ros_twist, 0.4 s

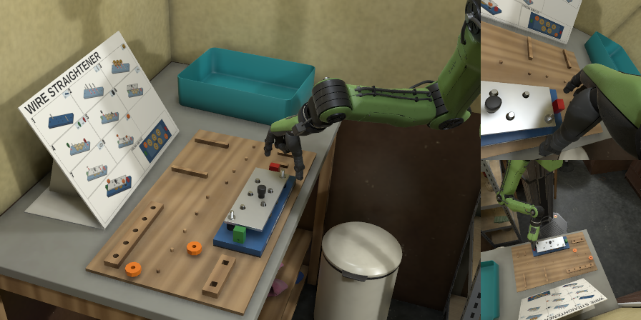R 375 -364 87, 0 0 -100, 55 -83 0, 64, tips 17 -6 125, 15 103 124, 7 43 74, -10 40 66. Base. Camera 569 703 808, -8 -83 -55, -100 8 2

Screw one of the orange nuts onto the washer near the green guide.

twist: {linear: {x: 0.004, y: 0.003, z: 0.002}, angular: {x: 0.00, y: 0.00, z: 0.00}}
gripper: {position: 0.063}
thumb: {thumb_x: -0.002, thumb_y: 0.018, thumb_z: 0.002}
index: {index_x: 0.000, index_y: -0.023, index_z: 0.005}
middle: {middle_x: 0.000, middle_y: 0.000, middle_z: 0.000}
ring: {ring_x: 0.000, ring_y: 0.000, ring_z: 0.000}
cmd_vel: {linear: {x: 0.000, y: 0.000}, angular: {z: 0.000}}
